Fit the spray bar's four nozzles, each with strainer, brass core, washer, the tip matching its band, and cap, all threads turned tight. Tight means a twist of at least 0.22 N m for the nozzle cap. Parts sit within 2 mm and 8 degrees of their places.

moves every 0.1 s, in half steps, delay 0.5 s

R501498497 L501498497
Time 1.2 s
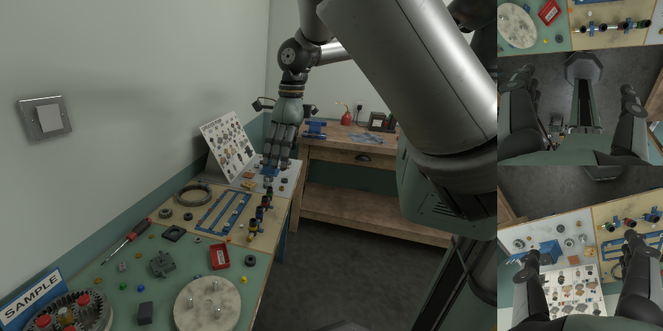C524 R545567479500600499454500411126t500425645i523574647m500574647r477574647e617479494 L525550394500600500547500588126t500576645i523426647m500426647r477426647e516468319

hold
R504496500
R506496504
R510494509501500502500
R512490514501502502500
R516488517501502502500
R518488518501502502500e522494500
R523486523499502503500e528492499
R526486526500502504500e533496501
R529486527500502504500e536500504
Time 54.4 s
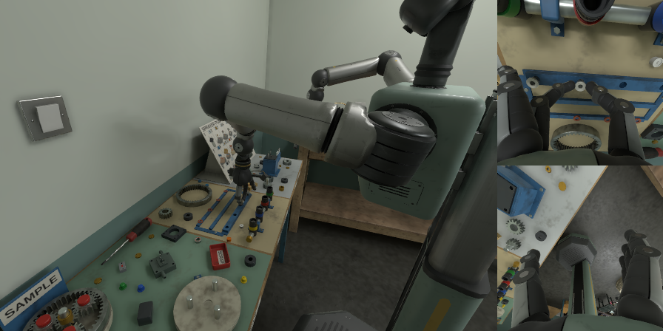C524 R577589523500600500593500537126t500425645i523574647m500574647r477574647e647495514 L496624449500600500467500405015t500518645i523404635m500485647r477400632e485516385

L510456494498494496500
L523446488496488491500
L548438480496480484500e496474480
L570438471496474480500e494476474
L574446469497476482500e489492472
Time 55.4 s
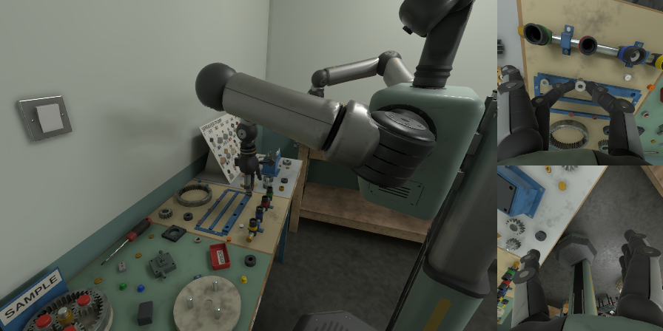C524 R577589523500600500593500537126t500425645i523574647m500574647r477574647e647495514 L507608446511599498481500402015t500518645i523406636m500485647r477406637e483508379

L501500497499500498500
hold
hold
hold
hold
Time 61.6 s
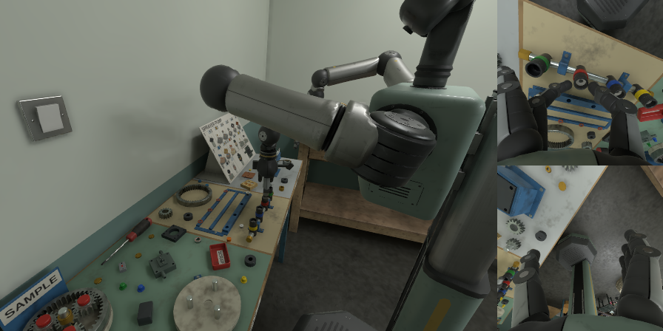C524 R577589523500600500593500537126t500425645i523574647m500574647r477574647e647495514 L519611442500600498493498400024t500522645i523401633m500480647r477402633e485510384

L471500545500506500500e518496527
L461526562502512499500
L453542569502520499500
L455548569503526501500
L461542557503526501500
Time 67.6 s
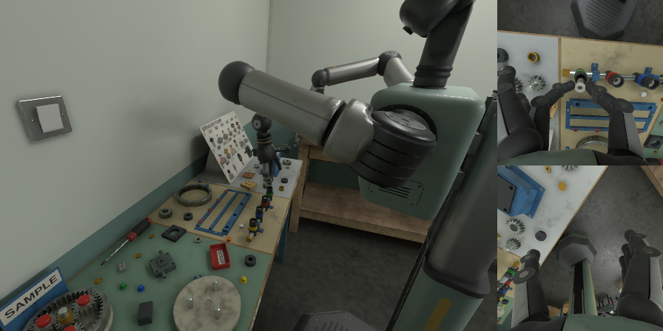C524 R577589523500600500593500537126t500425645i523574647m500574647r477574647e647495514 L525605460519598493467500405014t500517645i523405635m500485647r477406636e494508396

hold
L500502496502500499500
L500506496504500500500
L500508494504498500500
L500508494506498500500
L500508496
L501506497
L501508497
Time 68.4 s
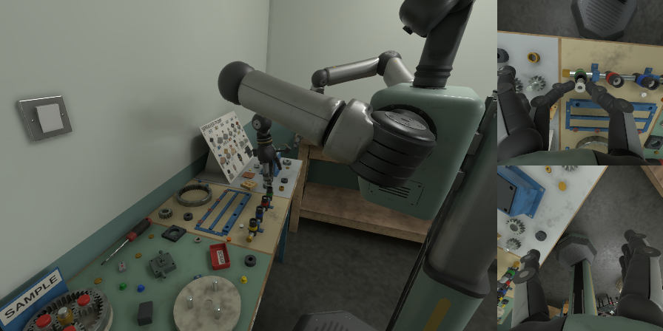C524 R577589523500600500593500537126t500425645i523574647m500574647r477574647e647495514 L525605460520598493467500405014t500517645i523405635m500485647r477406636e493508396

L499508498
L498508496
L500506496
L500506496
L501504497
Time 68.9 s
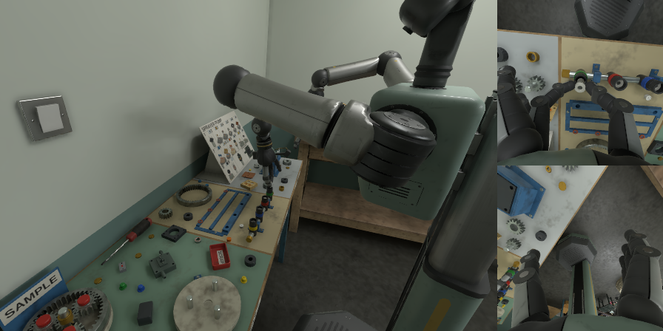C524 R577589523500600500593500537126t500425645i523574647m500574647r477574647e647495514 L525607460520598497468504405014t500517645i523405635m500485647r477406636e491510393

L501504497
hold
L500502496
L501502497
L501502497
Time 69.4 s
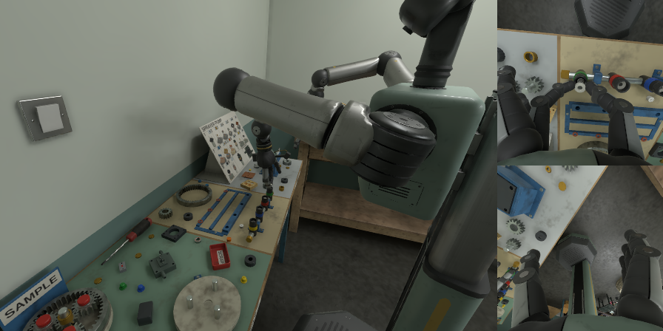C524 R577589523500600500593500537126t500425645i523574647m500574647r477574647e647495514 L524610459520598497468504405014t500517645i523405635m500485647r477406636e491512394

L499502498
L501498497
Lt500497499i500500501
hold
hold
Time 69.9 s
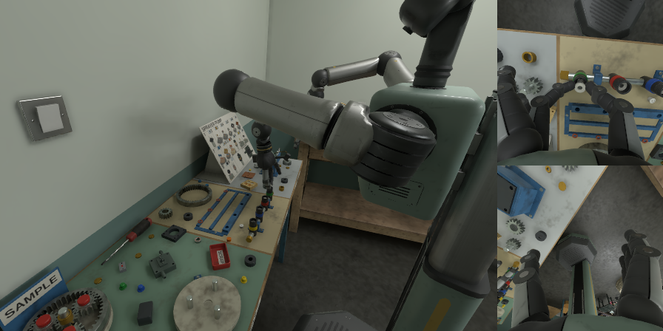C524 R577589523500600500593500537126t500425645i523574647m500574647r477574647e647495514 L525611459520598497468504405014t500517645i523405635m500485647r477406636e491512394

Li500499499
Li500498498
L498498496
L497498499502500504500
L498500501502500506500
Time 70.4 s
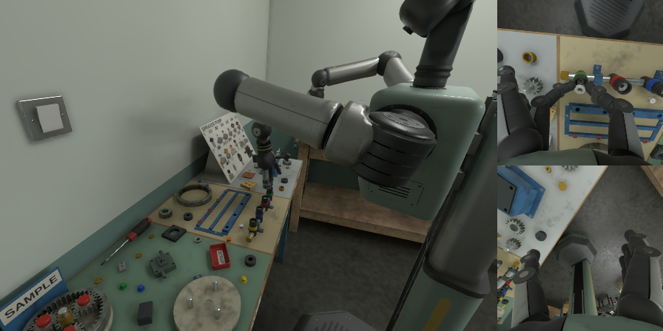C524 R577589523500600500593500537126t500425645i523574647m500574647r477574647e647495514 L525611460520598497468503405013t500516645i523404635m500486646r477406636e491512394

L500500500503500507500
L499498498503500507500m500503499
L500498494504502509500
L501500491504502509500
L503500492505500513500
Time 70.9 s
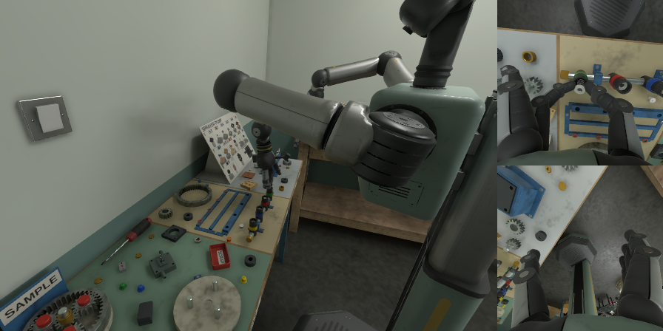C524 R577589523500600500593500537126t500425645i523574647m500574647r477574647e647495514 L524611460519598497468504405013t500516645i523406636m500486646r477406636e491512394

L505500496506500515500
L507500497505500513500
L507500495504500509500
L507500495502500506500
L505502496500500504500
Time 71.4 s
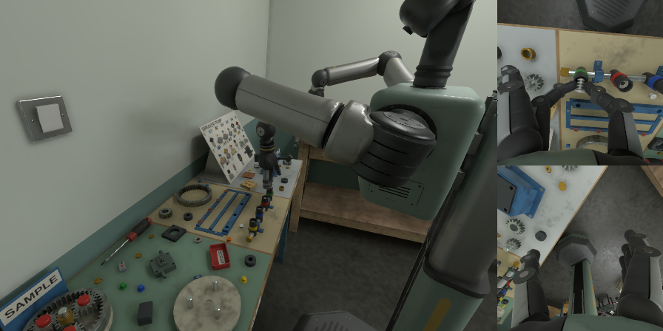C524 R577589523500600500593500537126t500425645i523574647m500574647r477574647e647495514 L524611460511599500467504406010t500515644i523406636m500487646r477406636e492511394

Lt500503500m500498500r500493494
Lt500507501m500494501
Lt500508501i500490491m500493501
L501500497t500508501m500493500r500494495
Lt500507501m500496500
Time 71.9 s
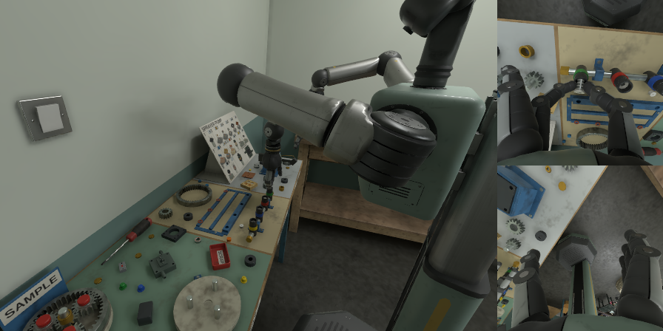C524 R577589523500600500593500537126t500425645i523574647m500574647r477574647e647495514 L525611459501600504467504406009t500514644i523406636m500487646r477406636e493509396

Lt500503500
Lt500501500i500496496
hold
Li500496496
Li500496496
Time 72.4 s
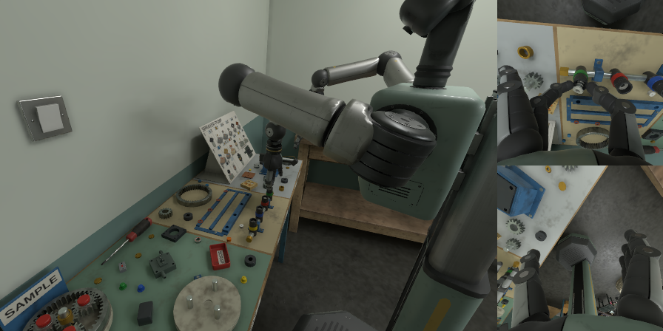C524 R577589523500600500593500537126t500425645i523574647m500574647r477574647e647495514 L526611459500600503467503406021t500520645i523403634m500481647r477402633e494509396

Li500496496
hold
L501492497t500501500m500499500
L501480497
L497476499498510494500i500496496
L494486502486528482500
L492496506478542472500
L490502508477546471500e537504543
L492502508484538476500i500496496
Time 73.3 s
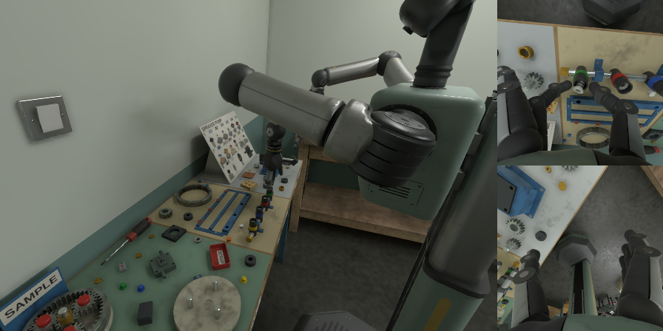C524 R577589523500600500593500537126t500425645i523574647m500574647r477574647e647495514 L526611459500600504467503406026t500523645i523402633m500479646r477398629e494509396

L497498503493520488500
hold
L500498494
Li500496496
hold
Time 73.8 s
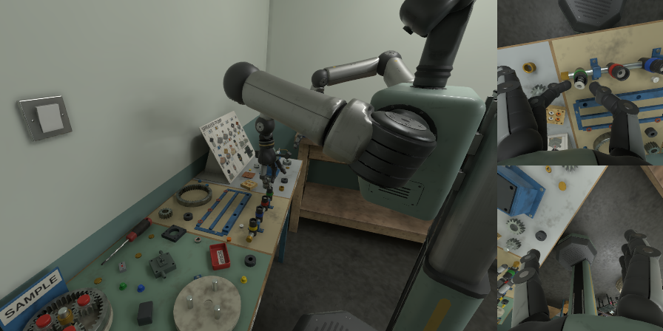C524 R577589523500600500593500537126t500425645i523574647m500574647r477574647e647495514 L524608460516598488443499418028t500524645i523402633m500478647r477398629e498508401

hold
hold
Li500496496
hold
hold
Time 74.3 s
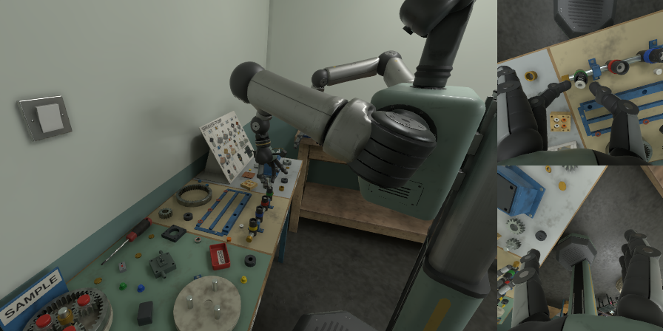C524 R577589522500600500593500537126t500425645i523574647m500574647r477574647e647495514 L524608461520597483436500423028t500524645i523402633m500478647r477398629e500508403

L501504497
L499508498
L499510498i500496496
L501510497
L500508496
L500506496
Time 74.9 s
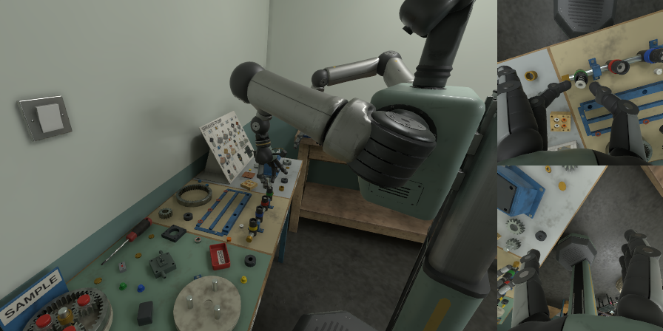C524 R577589523500600500593500537126t500425645i523574647m500574647r477574647e647495514 L524608461520597483436500423028t500524645i523403634m500478647r477398629e500508403

Li500496497
hold
hold
Lt500496500i500496496m500503500
Lt500495500m500505500
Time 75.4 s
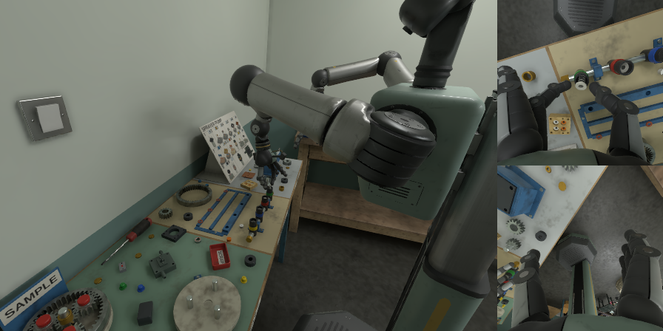C524 R577589523500600500593500537126t500425645i523574647m500574647r477574647e647495514 L524611461520597483436500423028t500524645i523403634m500478647r477398629e500510404

Lt500495500i500497497
Lt500495500m500505500
Lt500495500m500505500
Lt500499500m500505500
Lt500501500m500505500
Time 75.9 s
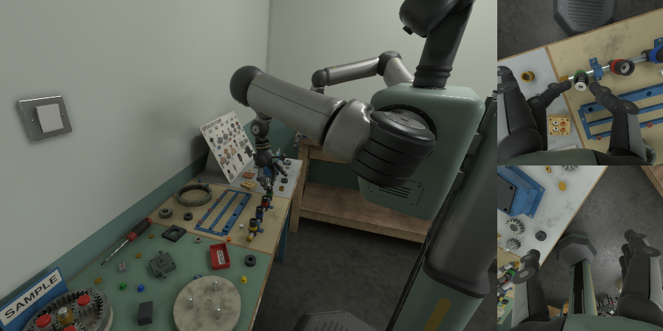C524 R577589523500600500593500537126t500425645i523574647m500574647r477574647e647495514 L524612461520597483436500423027t500523645i523400632m500479647r477398629e500510404

Lt500497499i500497498m500503499r500501501
Li500499499r500502502
Lr500503502
Li500501501r500503502
Li500503503r500502502
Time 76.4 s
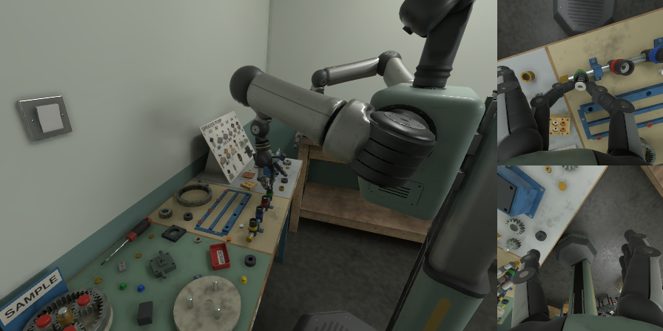C524 R577589523500600500593500537126t500425645i523574647m500574647r477574647e647495514 L524611461520597483436500423015t500518645i523401632m500485647r477398629e500510404

Lr500504503
Li500501501
Lr500503502
hold
hold
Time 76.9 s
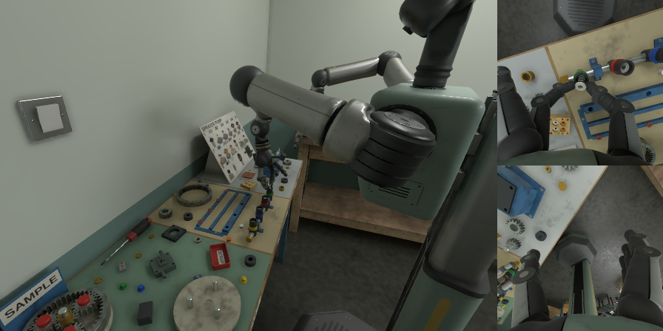C524 R577589523500600500593500537126t500425645i523574647m500574647r477574647e647495514 L524611461520597483436500423015t500518645i523400631m500485647r477401632e500510404

L501496497
L503494497501500502500
L503490497504500505500
L502486495508500508500
L502484495508500510500m500504498r500501501
L504482494509500511500
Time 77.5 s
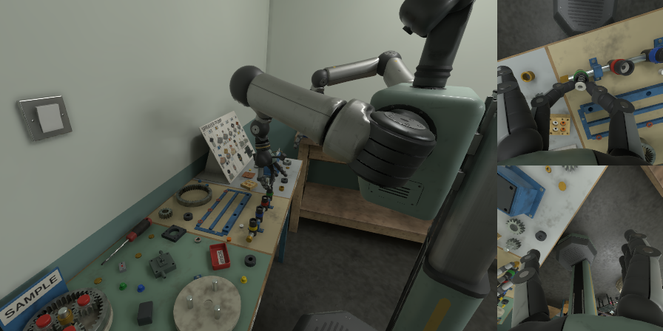C524 R577589523500600500593500537126t500425645i523574647m500574647r477574647e647495514 L524611461520597483436500423015t500518645i523401633m500485647r477404635e500510404

L505480496512500512500
L504482494511500511500
L502486495507500506500
L501492497
L501496497
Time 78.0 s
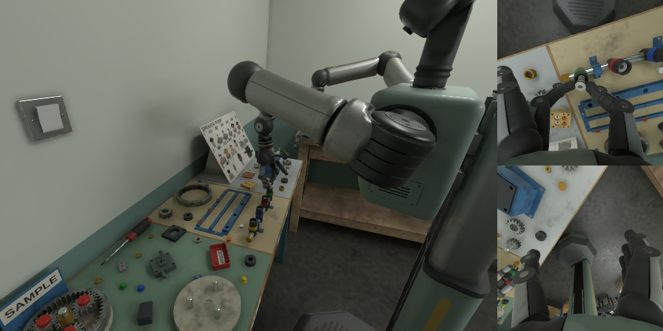C524 R577589523500600500593500537126t500425645i523574647m500574647r477574647e647495514 L524608461514598488436500423014t500517645i523401633m500486646r477405635e499508402

hold
hold
hold
hold
hold
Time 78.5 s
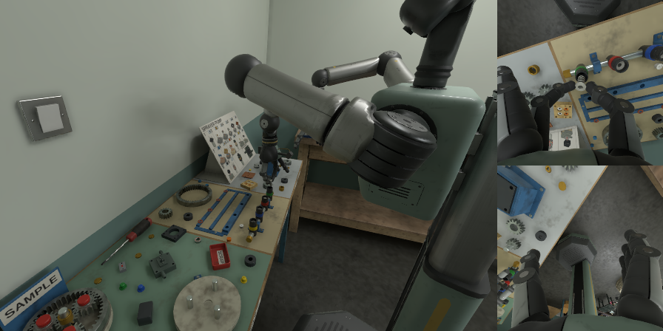C524 R577589523500600500593500537126t500425645i523574647m500574647r477574647e647495514 L525605461507600494436500423014t500517645i523401633m500486646r477405636e497504399

L498502496503500501500
L500506496507498501500
L500508494511498500500
L499508492511498500500
L500508494509500501500
L501508497504500500500
L501508497
L501510497t500497499m500503499
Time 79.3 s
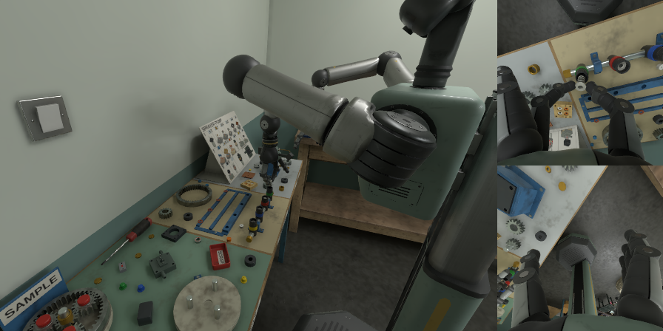C524 R577589523500600500593500537126t500425645i523574647m500574647r477574647e647495514 L525606460507600498437503423014t500517645i523401633m500486646r477405636e496505398

L500508496
L498504496
L498502496
L501502497
L501502497
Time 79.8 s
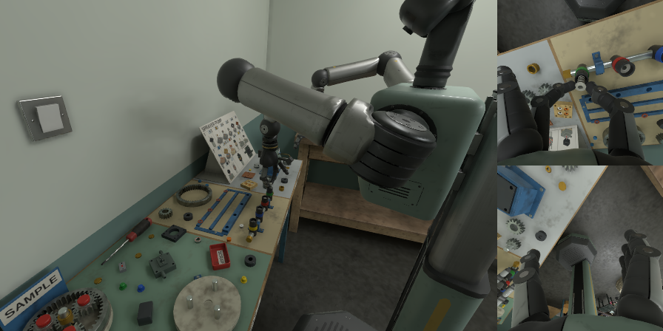C524 R577589523500600500593500537126t500425645i523574647m500574647r477574647e647495514 L525609460507600502437506423014t500517645i523401633m500486646r477405636e493506395

L501502497
L501502497
L501502497
L499502498
L501498497
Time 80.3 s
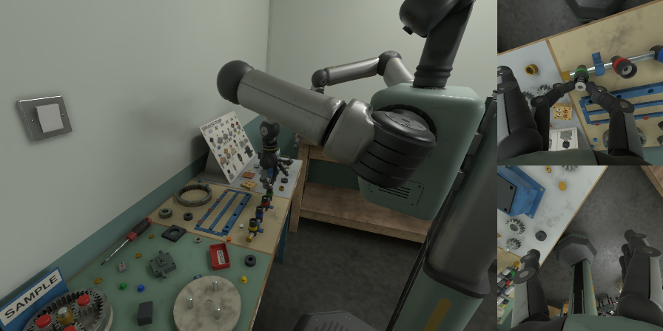C524 R577589523500600500593500537126t500425645i523574647m500574647r477574647e647495514 L525610460507600502437506423014t500517645i523401633m500486646r477405636e493508395

hold
hold
hold
hold
hold
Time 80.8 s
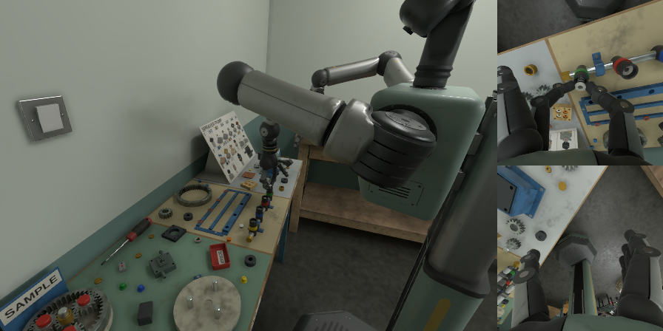C524 R577589523500600500593500537126t500425645i523574647m500574647r477574647e647495514 L524611460507600502437506423014t500517645i523401633m500486646r477405636e493508395

L499498498503500501500
L498498501503500503500
L498498501504500505500
L500500500505500507500
L500500496507500506500
L499498492508500508500
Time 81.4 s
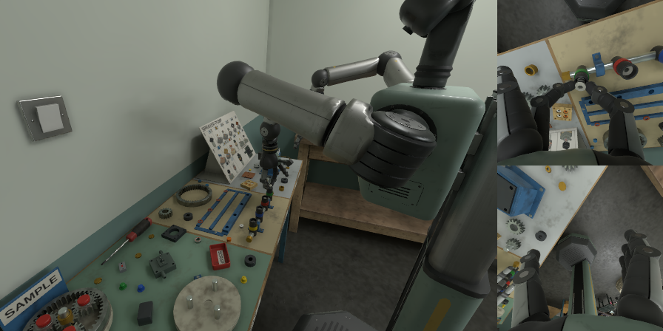C524 R577589523500600500593500537126t500425645i523574647m500574647r477574647e647495514 L525611460507600502437506423014t500517645i523401633m500486646r477405636e493508395

L501500491508502510500
L504500494509502511500
L507500495508500510500
L508500494508500510500
L506500493507500506500
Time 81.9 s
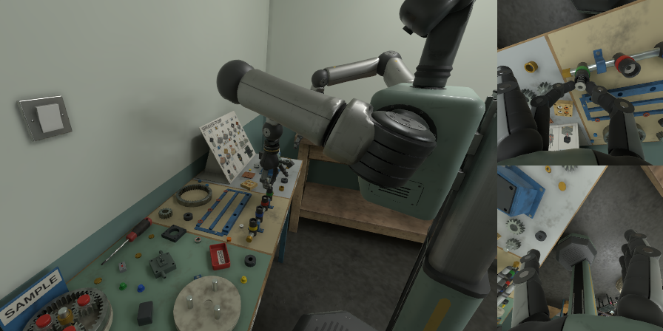C524 R577589523500600500593500537126t500425645i523574647m500574647r477574647e647495514 L524611460502600507437506423014t500517645i523401633m500486646r477405636e493507395

L504500494503500503500m500502500
Lt500499500m500501500
L501500497501500502500t500501500m500499500
hold
Lt500502500
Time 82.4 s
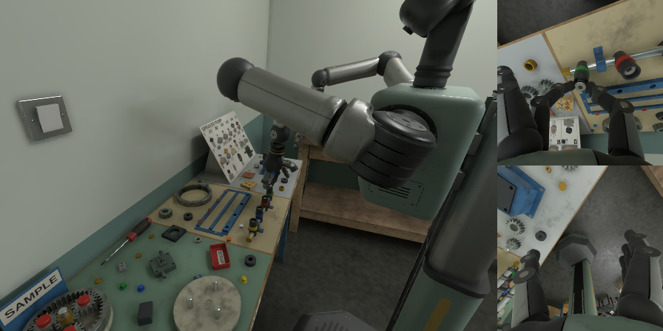C524 R577589523500600500593500537126t500425645i523574647m500574647r477574647e647495514 L525611459492599515436506424014t500517645i523401633m500486646r477405636e493506394

Lm500499500
Lt500504500m500497500
Lt500505500m500496500
Lm500497500
Lt500502500i500499499r500499499
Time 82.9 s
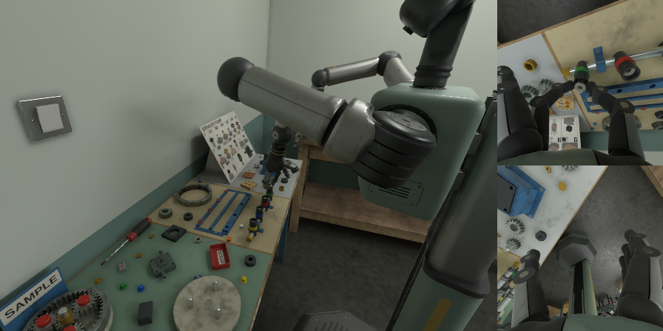C524 R577589523500600500593500537126t500425645i523574647m500574647r477574647e647495514 L525611459491598516436506424016t500518645i523401633m500484646r477405636e493506394

Li500498498m500499500r500496496
Li500497497m500499500r500494495
Lr500494495
Lm500499500
Lr500497498
L501496497t500501500m500498500
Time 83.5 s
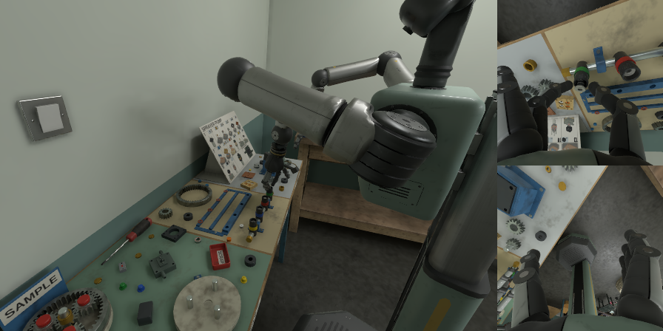C524 R577589523500600500593500537126t500425645i523574647m500574647r477574647e647495514 L525611459491598516436506424024t500523645i523401633m500481646r477405636e494506395

L501486497
L499476498497500497500
L494482502479500487500
L490494506461498473500
L491500510457496464500
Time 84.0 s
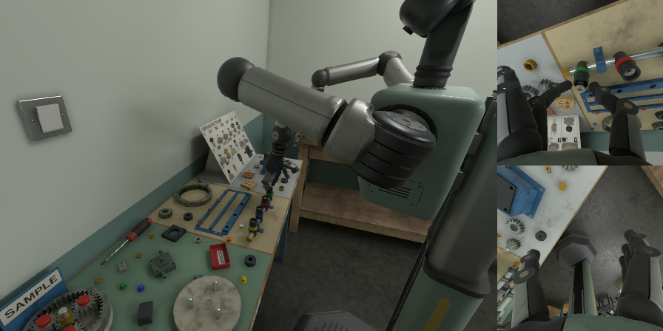C524 R577589523500600500593500537126t500425645i523574647m500574647r477574647e647495514 L525611459491598516436506424025t500523645i523402633m500480647r477398629e493506395

L491500510464496461500e531526543
L494500502480496473500
L498498496494498492500
L501498493
L502498495500500500500
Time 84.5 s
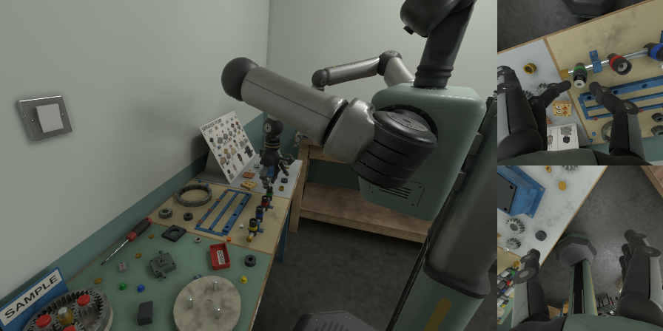C524 R577589522500600500593500537126t500425645i523574647m500574647r477574647e647495514 L524608460505600496437500423028t500524645i523402633m500478647r477397629e496506397

L501498497
hold
hold
hold
hold
